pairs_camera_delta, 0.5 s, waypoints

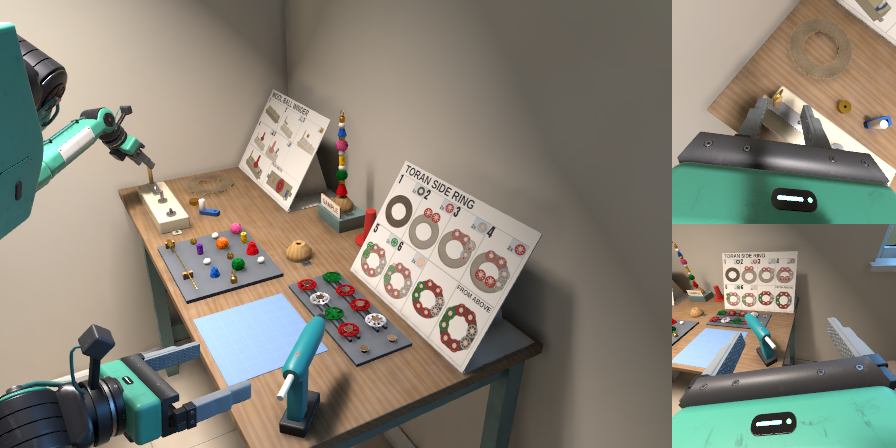R -151 181 688, 74 -13 66, 67 22 -71, 110. L -587 -188 1709, 34 45 83, 84 25 -48, 46. Base. Camera 742, 0 -89 -46

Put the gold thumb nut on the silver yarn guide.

R: position x=+1 y=+0 z=+0 | L: position x=+62 y=-73 z=-67 rotation rx=-11.4 ry=+15.6 rz=+21.2 grip=+9 | base forward=+0 left=+0 turn_left=+0.0
